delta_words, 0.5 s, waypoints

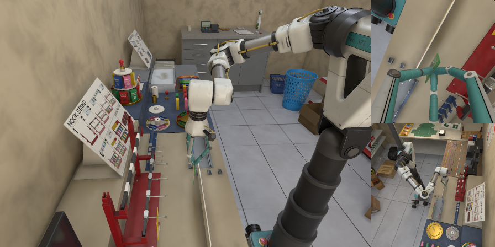R 35 580 613, -3 100 0, -100 -3 -5, 0, tips 0 -5 199, 4 5 199, -5 5 200. Base. Camera 760, 0 55 83, 100 0 0

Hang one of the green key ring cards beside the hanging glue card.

R left 76 down 34 near 115 tipright 1 open 4t500511496i486491494m511491495 B500500500
